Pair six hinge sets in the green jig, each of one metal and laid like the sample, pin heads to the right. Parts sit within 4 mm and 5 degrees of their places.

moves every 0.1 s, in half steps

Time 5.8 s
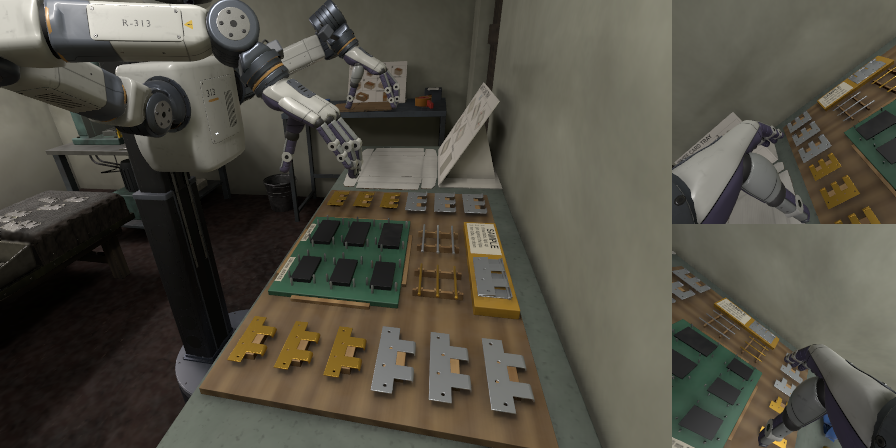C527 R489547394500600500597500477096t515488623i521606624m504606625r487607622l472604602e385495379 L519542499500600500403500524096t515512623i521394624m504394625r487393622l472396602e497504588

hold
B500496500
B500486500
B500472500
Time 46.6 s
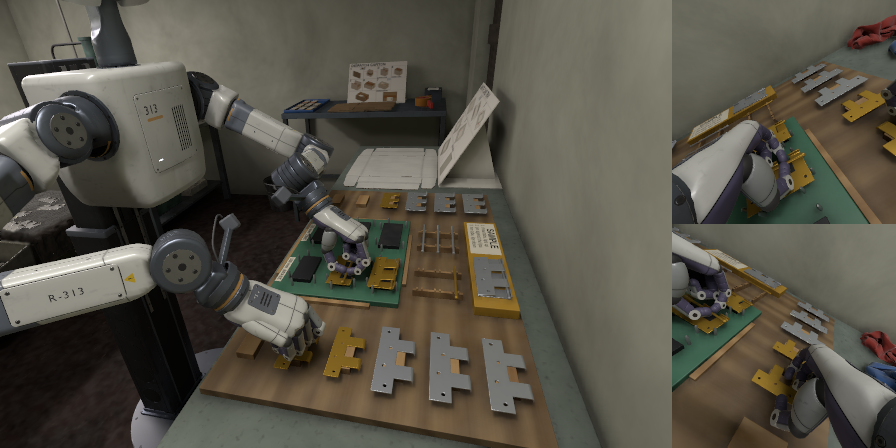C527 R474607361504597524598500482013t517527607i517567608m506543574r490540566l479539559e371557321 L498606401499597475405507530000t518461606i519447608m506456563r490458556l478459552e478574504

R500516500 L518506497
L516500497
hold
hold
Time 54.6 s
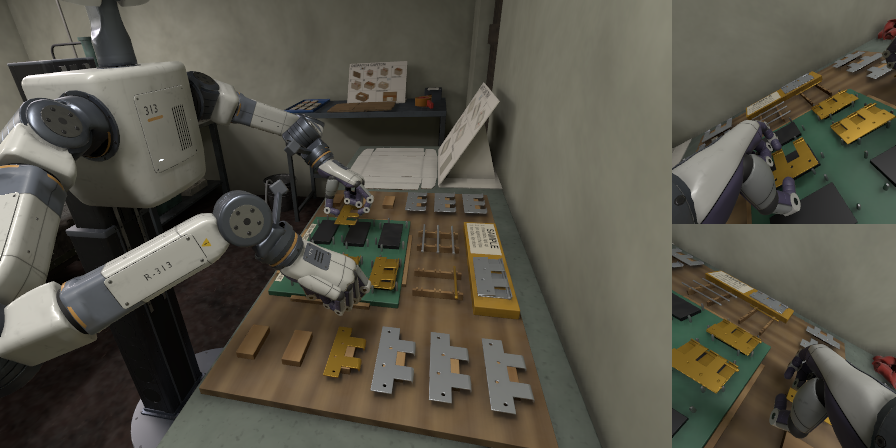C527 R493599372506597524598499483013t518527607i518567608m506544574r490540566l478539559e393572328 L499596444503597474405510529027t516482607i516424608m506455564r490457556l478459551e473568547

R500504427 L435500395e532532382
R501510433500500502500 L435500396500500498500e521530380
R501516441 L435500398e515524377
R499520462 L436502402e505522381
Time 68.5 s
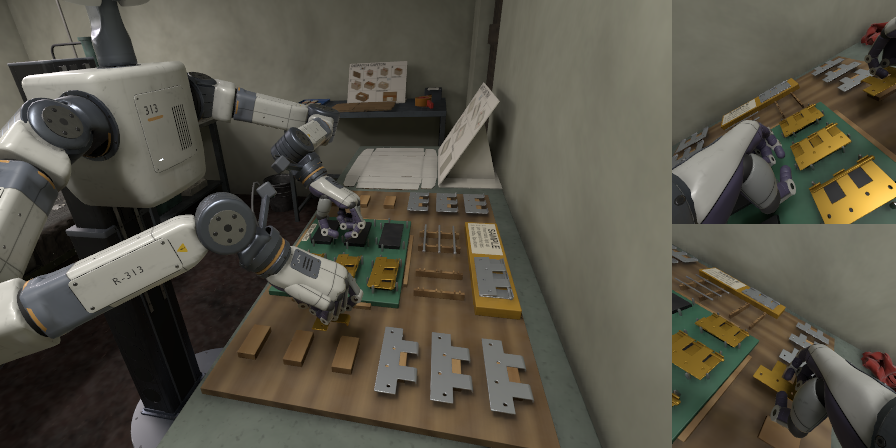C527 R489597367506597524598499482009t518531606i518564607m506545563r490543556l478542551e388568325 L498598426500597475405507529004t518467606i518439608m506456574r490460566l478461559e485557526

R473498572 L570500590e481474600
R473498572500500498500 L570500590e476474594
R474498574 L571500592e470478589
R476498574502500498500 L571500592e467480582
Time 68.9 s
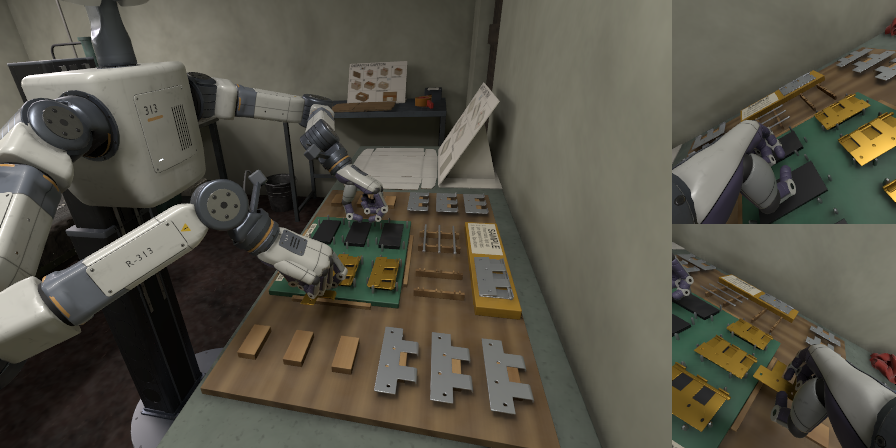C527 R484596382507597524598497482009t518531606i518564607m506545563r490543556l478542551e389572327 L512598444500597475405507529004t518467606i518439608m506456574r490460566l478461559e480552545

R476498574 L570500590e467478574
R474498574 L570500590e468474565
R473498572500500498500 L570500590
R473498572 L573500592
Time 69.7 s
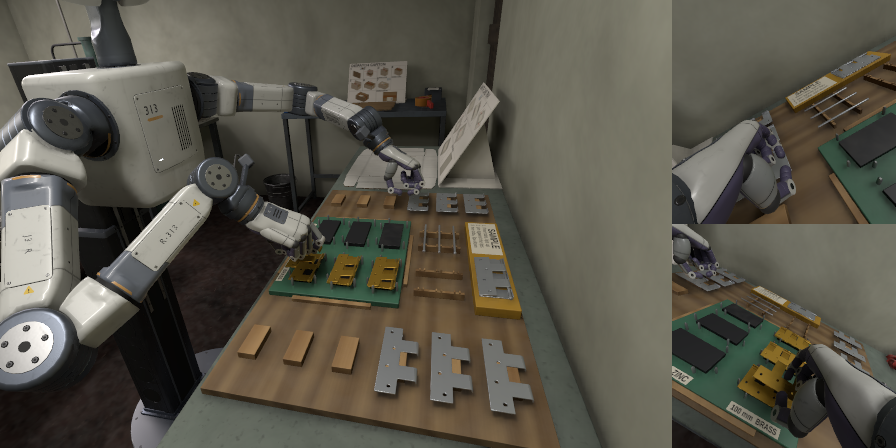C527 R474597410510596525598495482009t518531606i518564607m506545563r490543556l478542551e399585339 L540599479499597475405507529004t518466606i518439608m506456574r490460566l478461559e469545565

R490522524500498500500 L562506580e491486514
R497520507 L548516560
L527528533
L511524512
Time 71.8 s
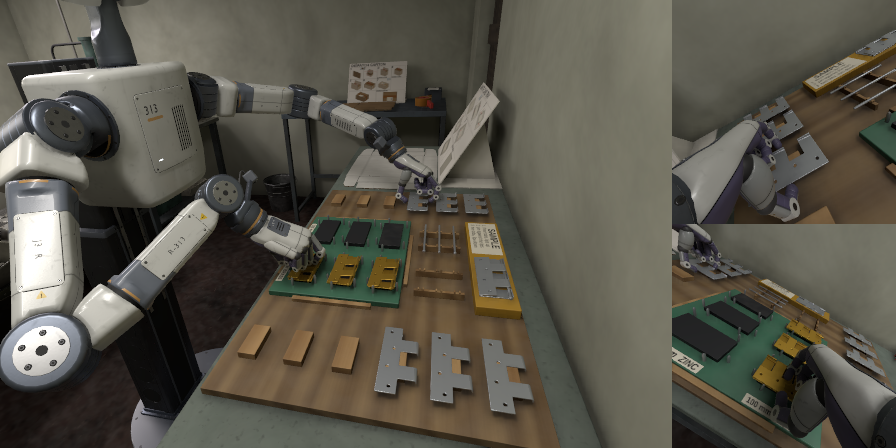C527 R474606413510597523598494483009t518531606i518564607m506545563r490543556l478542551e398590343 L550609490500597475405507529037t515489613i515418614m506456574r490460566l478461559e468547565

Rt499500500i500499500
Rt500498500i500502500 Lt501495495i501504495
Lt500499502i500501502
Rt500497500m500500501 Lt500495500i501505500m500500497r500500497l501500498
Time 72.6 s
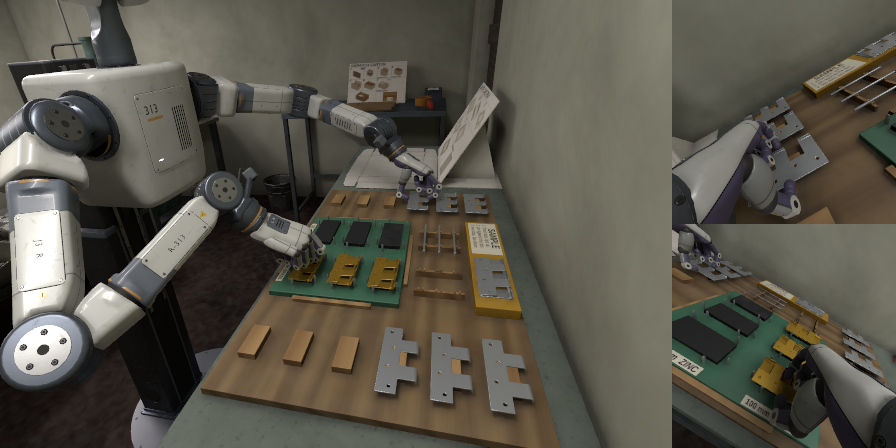C527 R474604413510597523598494483013t518528606i518566607m506544570r490541561l478540555e399590343 L550607490500597475405507529031t516485609i516422609m506456570r490460562l479461556e468547566

R517462472m500499505r500500502l501499503 L497450494m500500497r500500497l500500498
R532464447500500502500l501499503 L490442478
R546480424r500500502e496454458 L477448456m500500497r500499497l500499498
R553494408501502504500r500500502l500500502 L466464431e515488485
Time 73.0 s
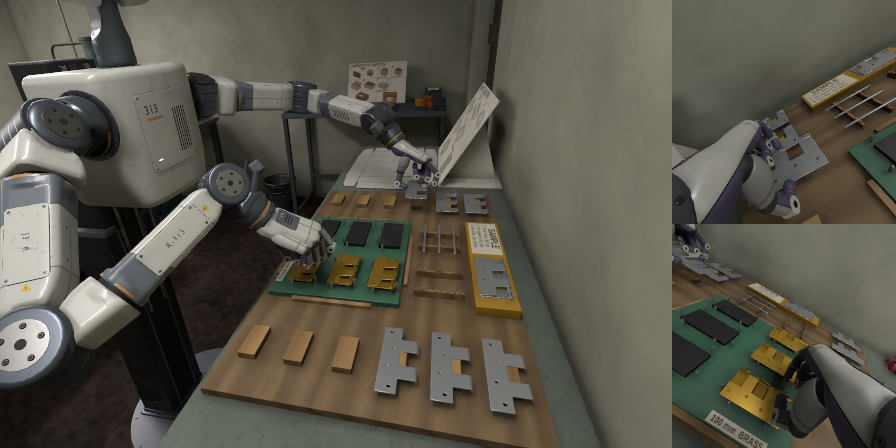C527 R481599402509597523598495483012t518528606i518566607m506543574r490541563l479538558e400584338 L547597484500597475405507529031t516484608i516421609m506456566r490460559l479460553e469544566

R557500403r500500502 L460482420m500500497r500499498l500499498e522494475
R559500403500500502500r500500502 L457494415498500502500
R557502405500500502500l500501501 L457500417m500499498r499499498l500499498
R559502405500500502500 L457500415
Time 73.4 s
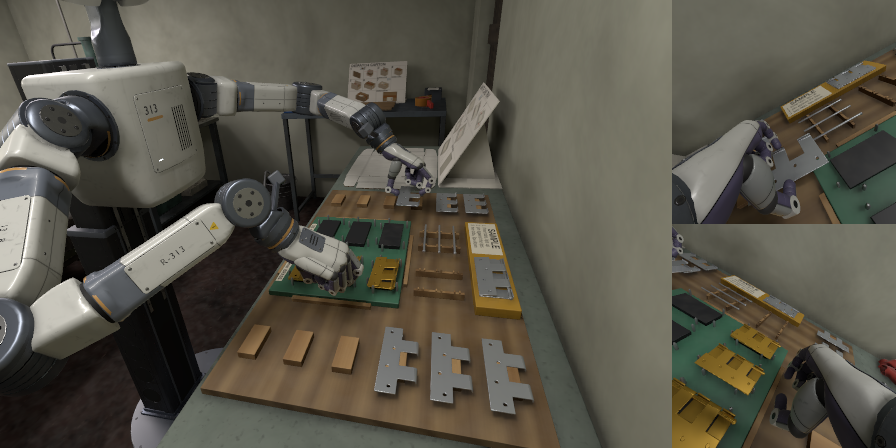C527 R492599383507597523598497482012t518528606i518566607m506543574r490541565l478539559e398576332 L539595467499597474404507529031t516484608i516421609m506455564r490459557l478459551e473544560

R557502403500500502500 L457500415
R557504403500500502500 L457500415m500500499r500498499
R557502403500502502500 L459498414e530508445
R557504407500502502500 L460502418e528508446
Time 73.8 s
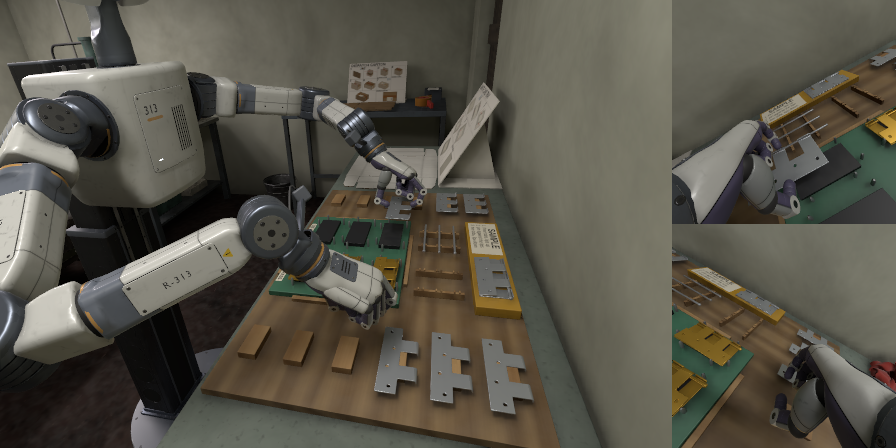C527 R503599364505597524598499482012t518528606i518566607m506543574r490541566l478539560e400572330 L530595451499597474404507529031t516484608i516421609m506455563r490457556l478459551e479547551

R553508414500500502500 L463508424e526510444
R542516431500500502500 L470516441
R525526459 L483524465
R511526484 L491522487
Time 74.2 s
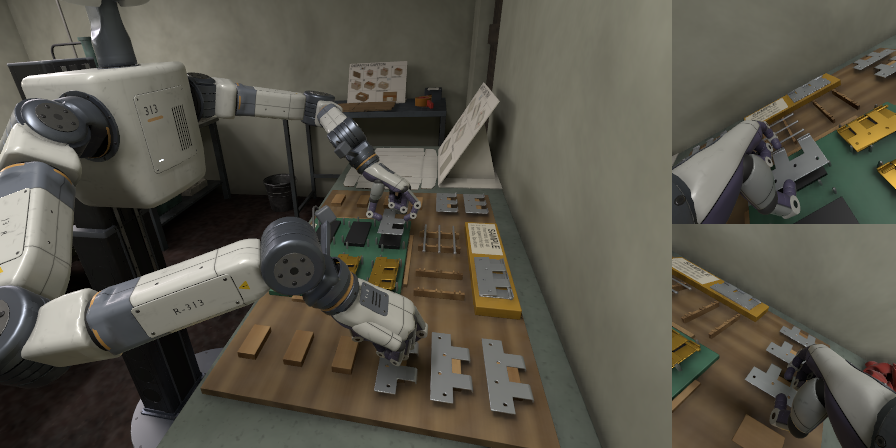C527 R510603352504597525598501482012t518528606i518566607m506543574r490541566l478539560e404571330 L525599440499597475404507529031t516484608i516421609m506455563r490457556l478459551e482549542

hold
R500502500 L500502500
L500500500500498500500
hold
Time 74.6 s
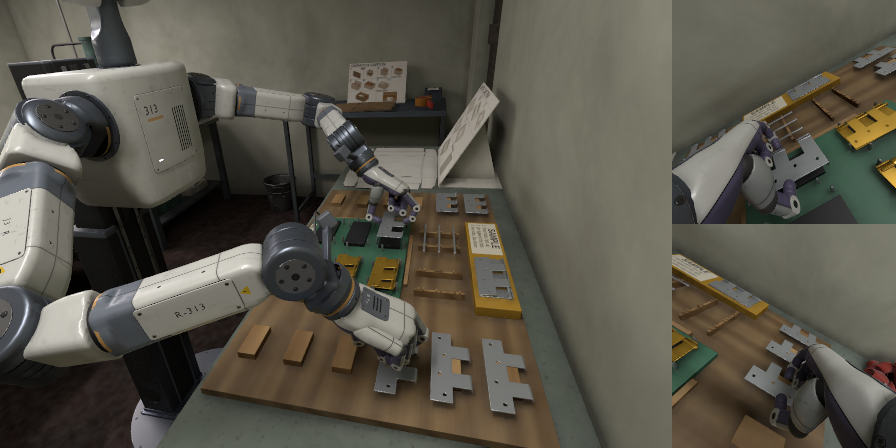C527 R511604351504597524598500482012t518528606i518566607m506543574r490541566l478539560e404572331 L525600440499597474404507528031t516484608i516421609m506455563r490457556l478459551e482551541

hold
L498510502498500500500
L498520502
L498526502498500498500
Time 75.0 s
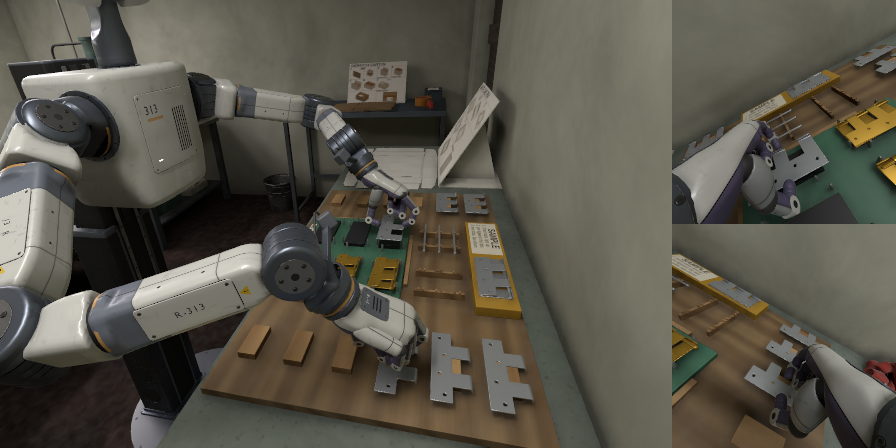C527 R511604351504597524598500482012t518528606i518566607m506543574r490541566l478539560e404572331 L525602441499596474404507528031t516484608i516421609m506455563r490457556l478459551e482552542

L498522500
L498518500
L500512500
hold
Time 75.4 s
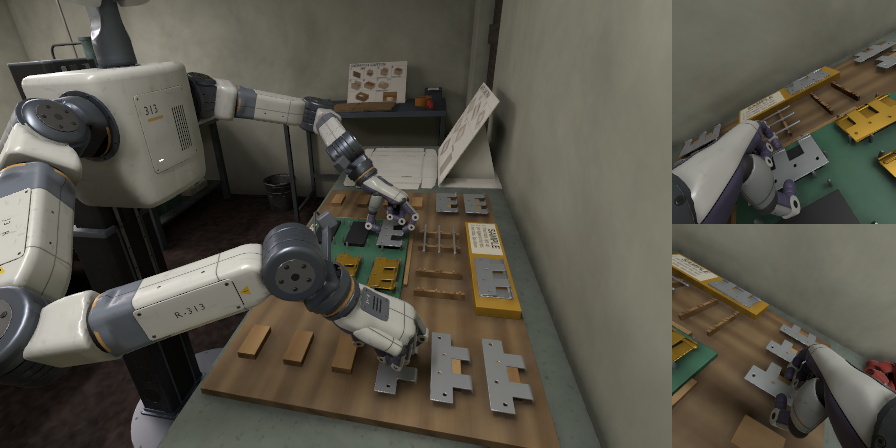C527 R511604351504597524598500482012t518528606i518566607m506543574r490541566l478539560e404572331 L525606441500596473404508528031t516484608i516421609m506455563r490457556l478459551e481554542

L500502500
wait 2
L500500500t500497499i500504499
Lt500499500i500501500
Lt500502502i500498503
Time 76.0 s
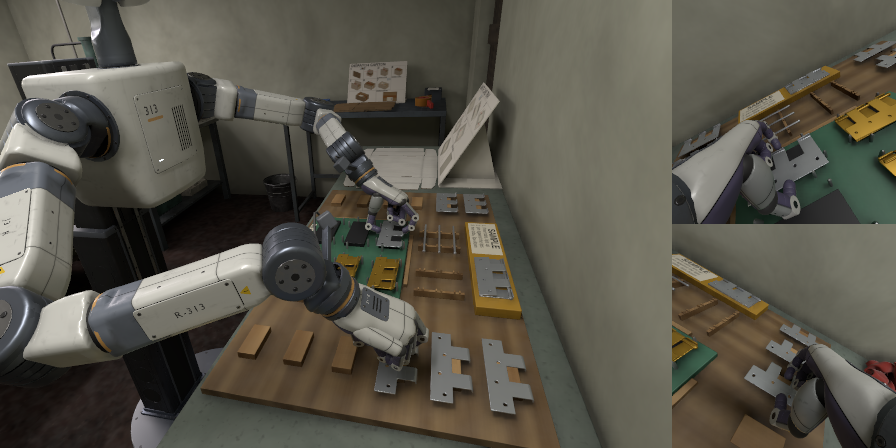C527 R511604351504597524598500482012t518528606i518566607m506543574r490541566l478539560e404572331 L525606441500596473404508528031t516485609i516421609m506455563r490457556l478459551e481554542

Lt500502504i500497505
hold
Lt500502503
L500494500
L500482500
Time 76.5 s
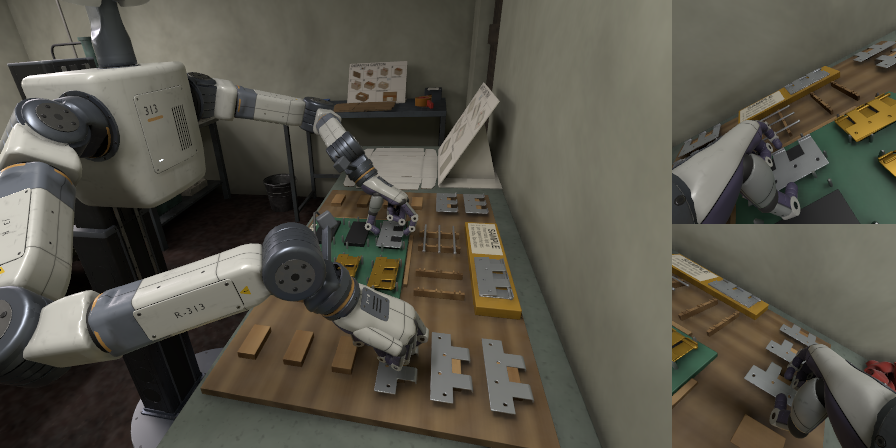C527 R511604351504597524598500482012t518528606i518566607m506543574r490541566l478539560e404572331 L525606441500596473404507528036t516488613i516418614m506455563r490457556l478459551e481554542

L513468493m500500502r500501501l500501501
L535462483500502502500t499501500i499499500m500501506r500501502e517472474
L563470469502502502500m500502507r500502506l501502505e524472455
L582490460502502502500m500501507r500501504l501501504e525482438
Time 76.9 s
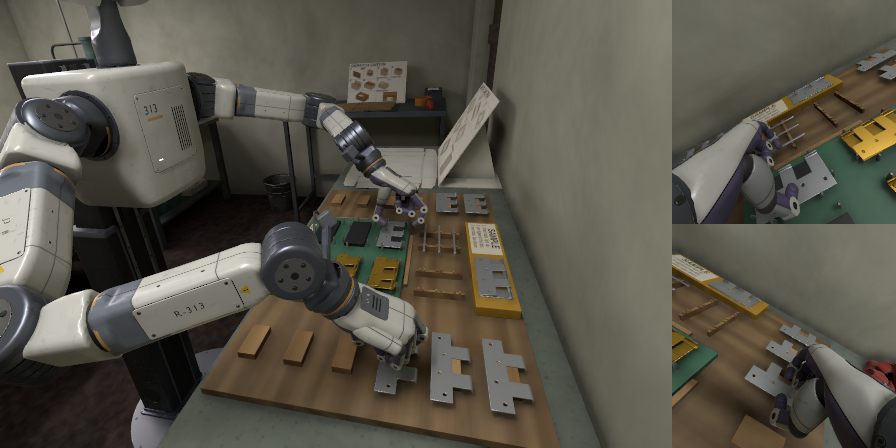C527 R510604352504597524598500482012t518528606i518566607m506543574r490541566l478539560e404572331 L531599438499596474404507529036t515488613i515418614m506457568r490458558l478460553e484550538

R502502500500500502500 L576512463502500502500m500500506r500503504
L552524476502500502500r500501505l500500502
R500500500 L524524489502500500500
L507514497m500500501l500500502
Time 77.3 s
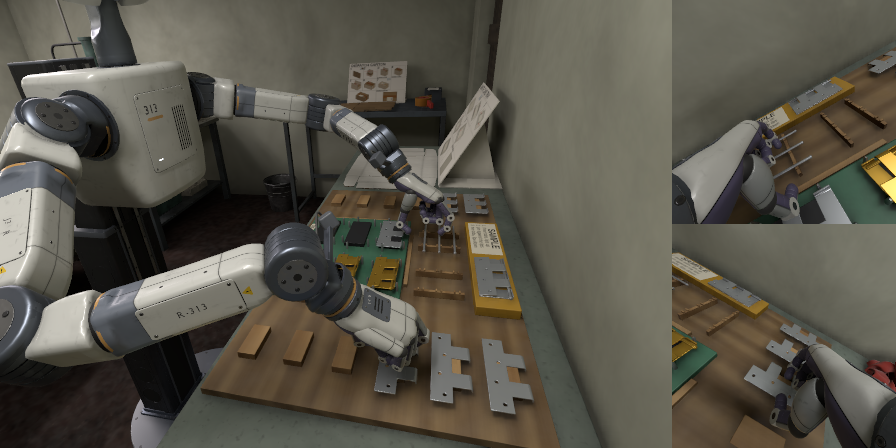C527 R511604351503597524598501482012t518528606i518566607m506543574r490541566l478539560e405572331 L542603432497597475405505529037t515489613i515418614m506457574r490460564l478461556e486550528

Lr500500502
L500500500r500500501l500500502
hold
Lt501496495i501506494l501500502
L500502500t502488493i502512494
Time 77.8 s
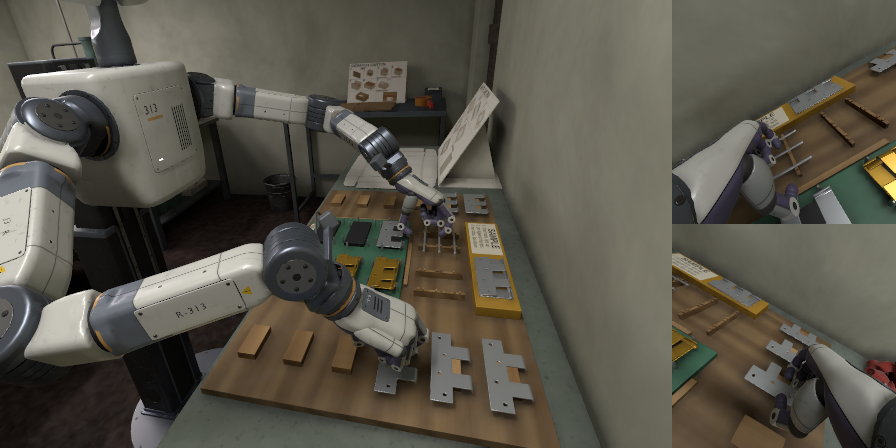C527 R511604351503597524598501482012t518528606i518566607m506543574r490541566l478539560e404572331 L542603432498597475405505529036t515489613i515418614m506457574r490460566l478461559e486551528

L500504500i502511495
L500506500t501491497i501508498
L500506500t501491499i501512500
L500506500i501511500
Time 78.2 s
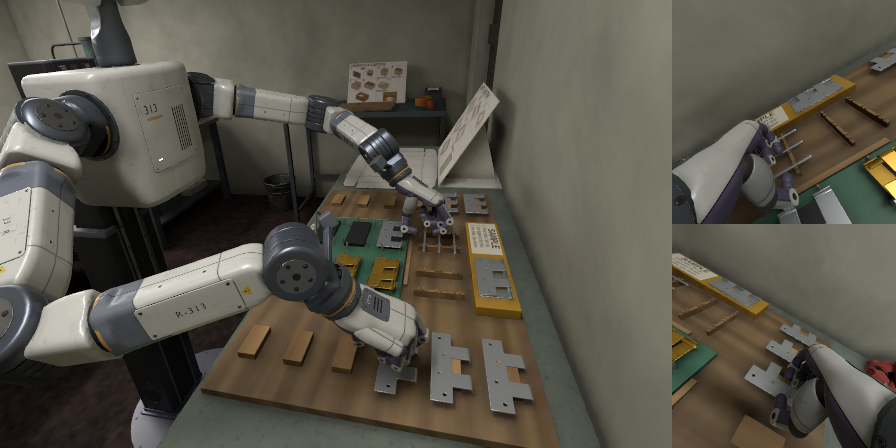C527 R511604351503597524598501482012t518528606i518566607m506543574r490541566l478539560e404572331 L542604432498597475405506529015t517475606i517433608m506457574r490460566l479461560e486551528

L500506500t501495500i501505500
L498508500t501494500i501504500
L498510500t500496500i500501500
L500514500t500503499i501505499m500500499r500500499l500500499
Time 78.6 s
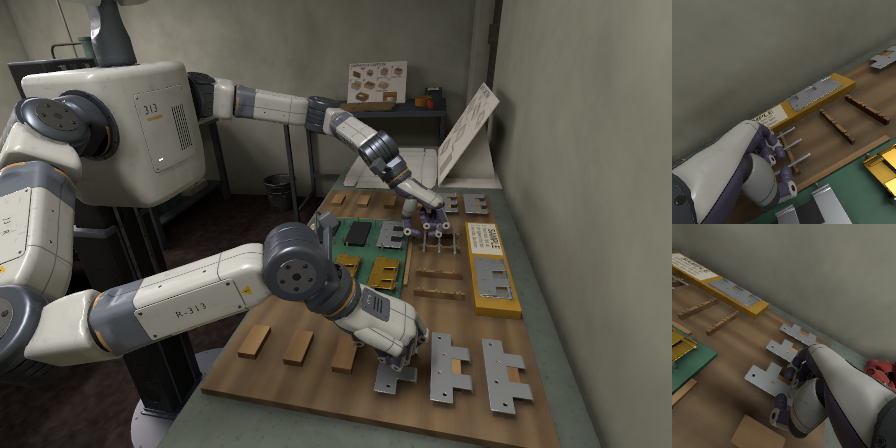C527 R511604351503597524598501482012t518528606i518566607m506543574r490541566l478539560e404572331 L542606432498597475405505529004t518467607i518440608m506457574r490460566l479461560e486552528

L502516500t500502500i500501500m500500501r500499500l500501500
L500516500t500501500i500501500r500499500
L500512500t500497499i500502499m500500499r500500499l500500499
L500508500t500496500i499500500m500499500r500501500l500499500
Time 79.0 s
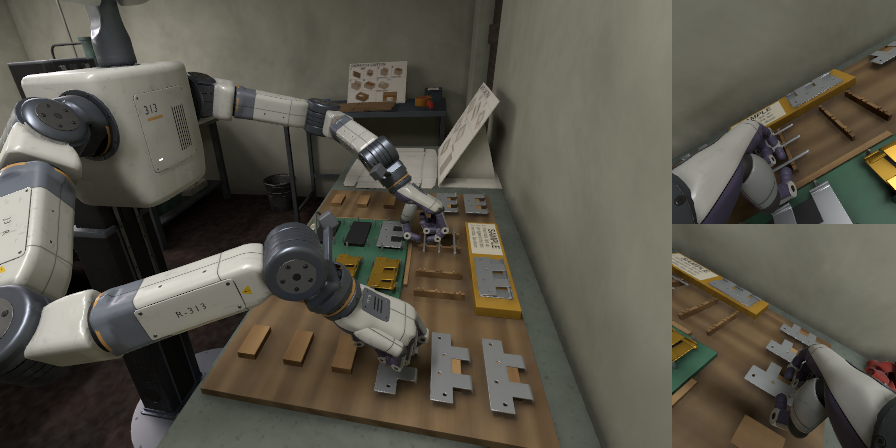C527 R511604351503597524598501482012t518528606i518566607m506543574r490541566l478539560e404572331 L542609432498597475405505529004t518468606i519442608m506457574r490459566l479461559e486554527

Lt500499499i500501499
Lt500497499i500503499m500500499r500500499l500500499
Lt500500499i500501500m500500501r500499500l500501500
Lt500498499i500502499m500500499r500499499l500500499
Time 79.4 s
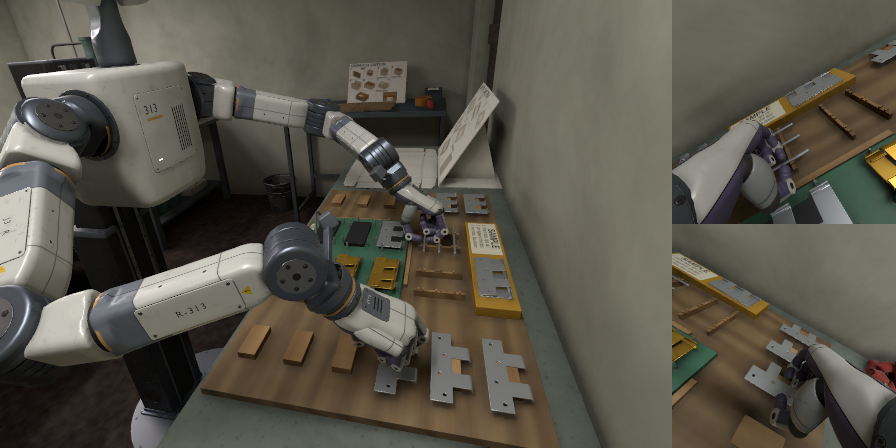C527 R511604351503597524598501482012t518528606i518566607m506543574r490541566l478539560e404572331 L542609432498597475405506529000t518465605i519444607m506457574r490460565l478461559e486554527

Lt500497501i500504501m500500501r500500501l500500501
hold
Lt500497502
Lt500497501i501503500
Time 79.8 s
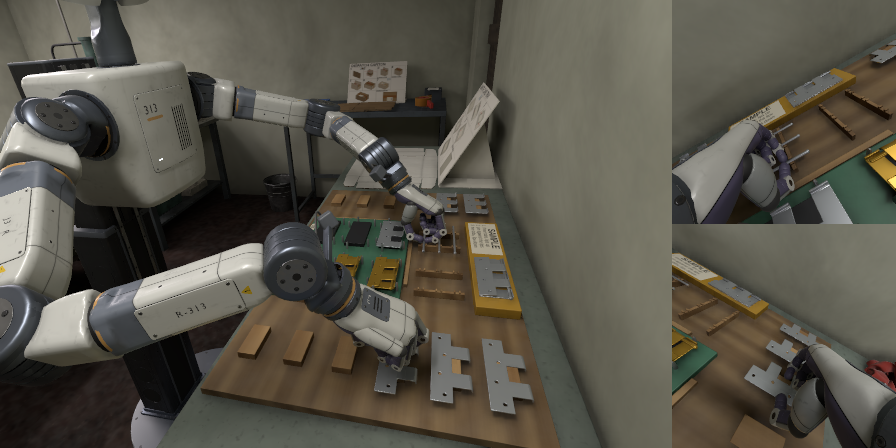C527 R511604351503597524598501482012t518528606i518566607m506543574r490541566l478539560e404572331 L542609432498597475405506529000t518462606i519447608m506457574r490460566l478461560e486554527

L500494500t500496500i500500499
L500484500t500500499i500501499
L496466501t500498497i500504497m500500499r500500499l501500499
L488446502t500497497i501506497m500500497r500500497l501500497e503474516
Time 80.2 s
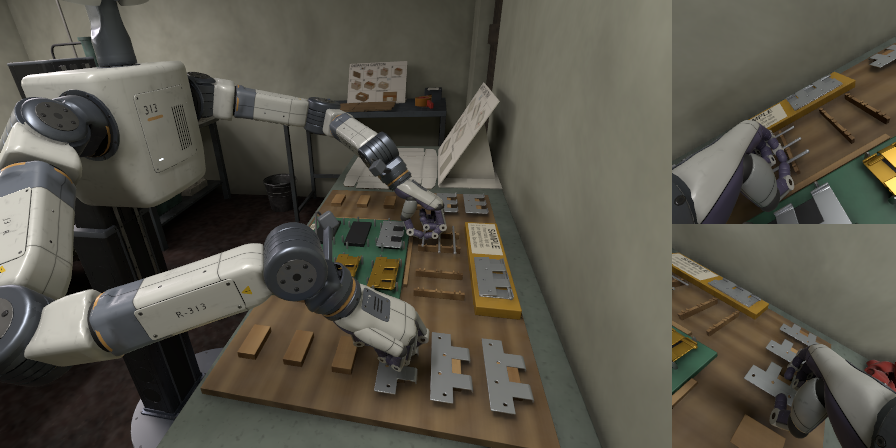C527 R511604351503597524598501482012t518528606i518566607m506543574r490541566l478539560e404572331 L542606432498597475405505529000t518462606i519447608m506457574r490460566l478461559e486553528

L467444506500500498500e501472526
L439462510500500498500m500500497r500500497l501500497e495480538
L431488511500502498500m500500497r500500497l501500498
L449508508m500500497l500500498
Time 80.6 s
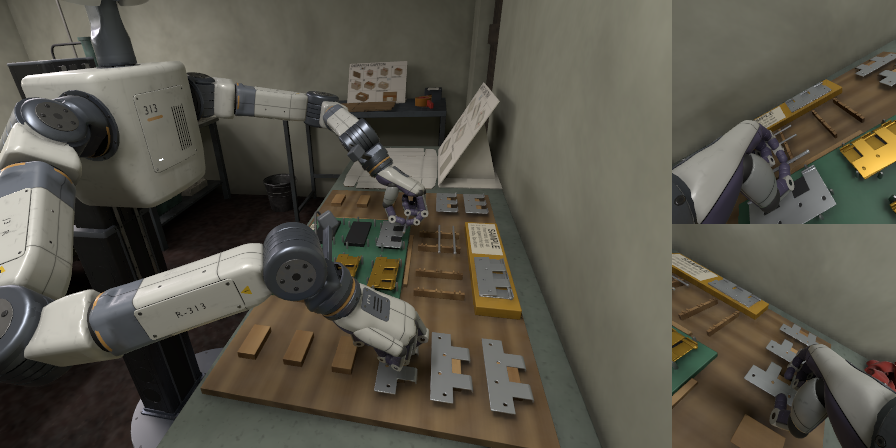C527 R511604351503597524598501482012t518528606i518566607m506543574r490541566l478539560e404572331 L531598434500597475405507530000t518462606i519448608m507456570r491460561l479461556e485549534

L474518505m500500497r500500497l500500498
L490512500
Lm500500497r500500497l500499498
hold
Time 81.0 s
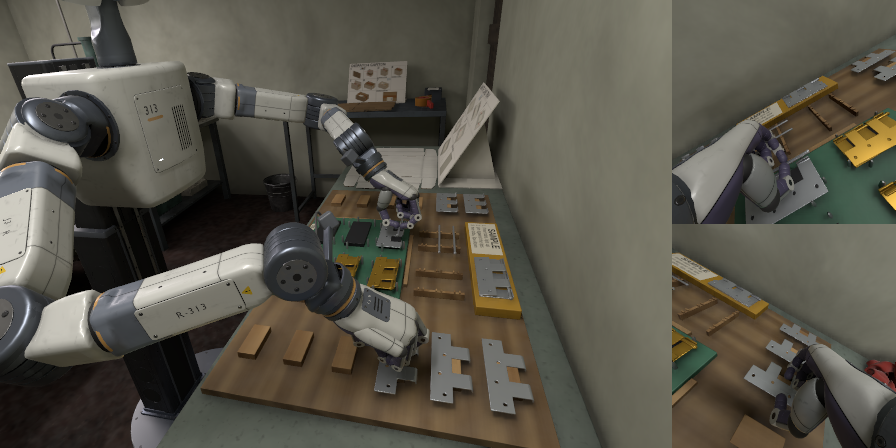C527 R511604351503597524598501482012t518528606i518566607m506543574r490541566l478539560e404572331 L529600434499597475405507530000t518462606i519448608m507456566r491460558l479460553e485550535

L500500500t501495498m500500497r499499498l500499498
Rt499497500i499503500 L500502500
R504502499 L498510500
R506506499 L494516501m500499498r500499499l500499499
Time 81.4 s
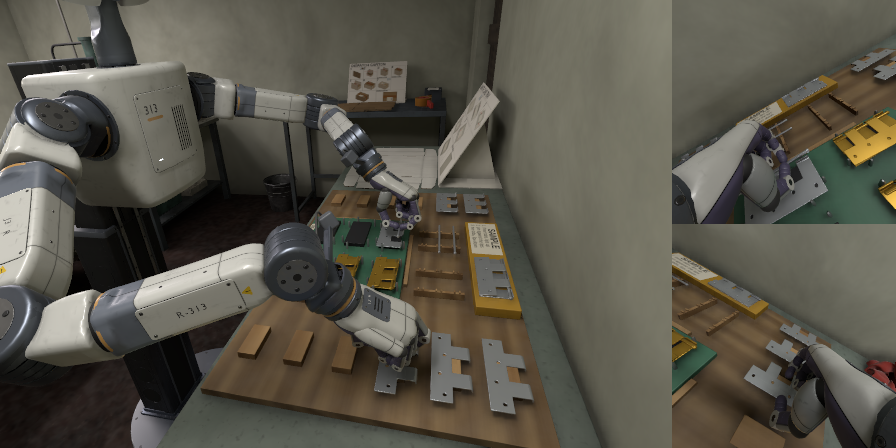C527 R511604351503597524598501482016t517525606i517569607m506543574r490541566l478539560e405572331 L529601434499597475405507530000t518462606i519448608m507456564r490459557l479459552e484551535

R506510499 L490522502
R502514502 L490522502
R500518502 L494520501r500498499
R500520500 L500518500
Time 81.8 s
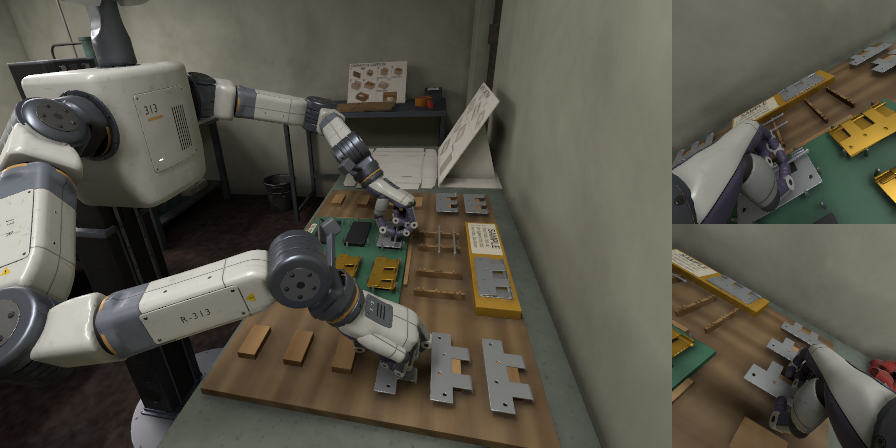C527 R511607351503597524598501482016t517525606i517569607m506543574r490541566l478539560e405573332 L527605435499597475405507530000t518462606i519448608m507455562r490458556l478458551e484553535

R500518500 L510512498
R500514500 L518506497
R500508500 L516500497
hold
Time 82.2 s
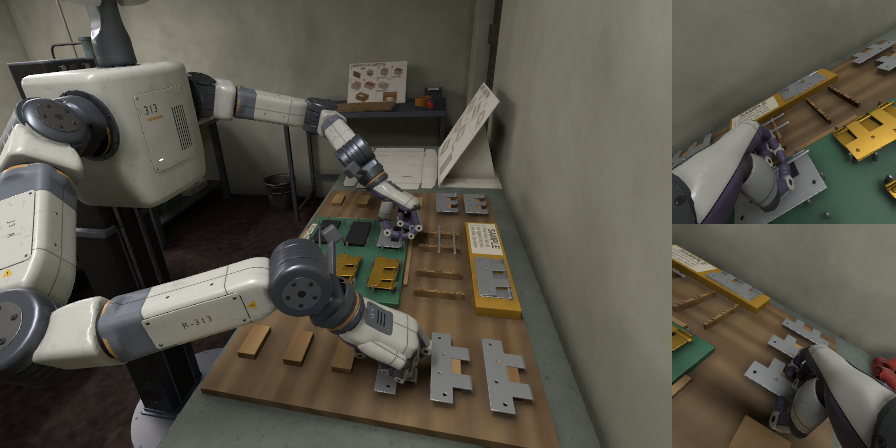C527 R512609351503597524598501482016t517525606i517569607m506543574r490541566l478539560e405574332 L530607434499597475405507530000t518462606i519448608m507455562r490457556l478458551e484554534

hold
hold
Rt501504500i501496501 Lt500496498i500503498
Rt500502500i500498500 Lt500499499i500501499
Rt501505499i501496499m500500498r500500498l501500498 Lt500501500i500499500
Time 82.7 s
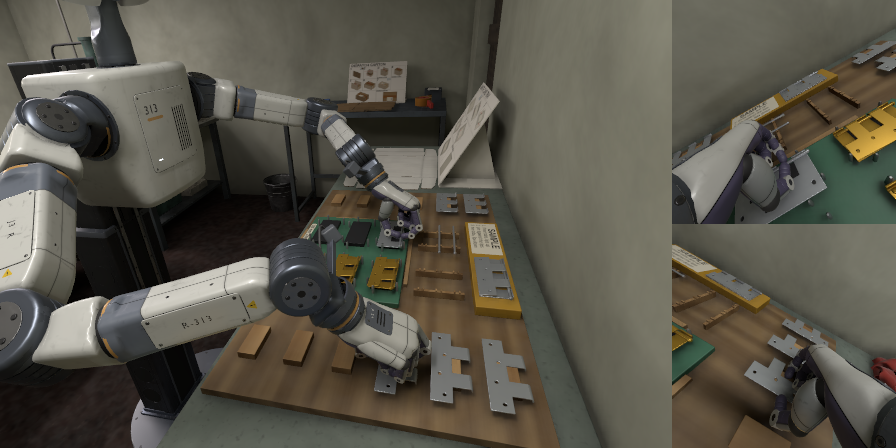C527 R512609351503597524598501482013t517527606i518567608m506543574r490541566l478539560e405574332 L530607434499597475405507530000t518462606i519447608m507455562r490457556l478458551e484554534

Rt501507497i501494497m500500497r500500497 Lt500504500i500497500
Rt501505498i501496498m500500497l501500497 Lt500506502i499495500
Rt500505498m500500497r500500497 Lt500505500i499493500m500501505r500502504l500500503
Rm500500497r500500497l500500498 Lt500501500m500501506r500501504l500501503
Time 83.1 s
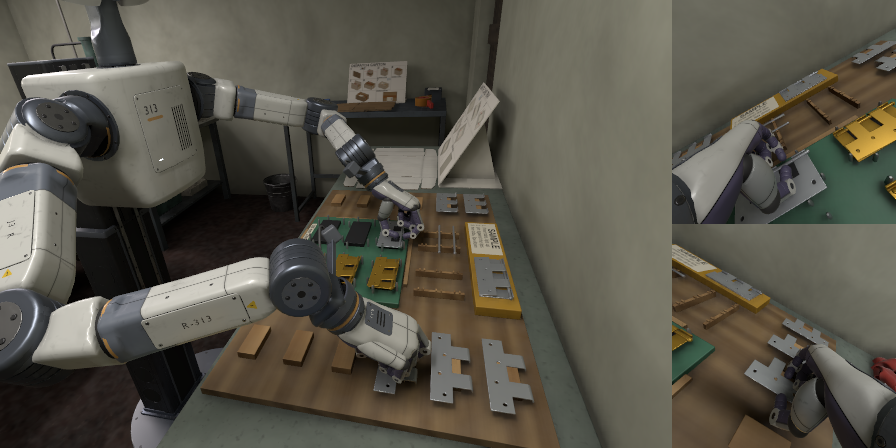C527 R511610351503597524598501482013t518528606i518567607m506543570r490541562l479539557e405574332 L530607434499597475405507530003t518467607i518443608m507456563r490458556l478459551e484554534

Rt500506498i501494498m500500497l500500498 Lm500500506r500502507l501502506
Rm500500497r500500497l500500498 Lm500500506l500501503
Rm500500497l500501498 Lm500500506r500500504l500500503
Rm500500497r500501497l500501498 Lm500501504r500500502l500500502
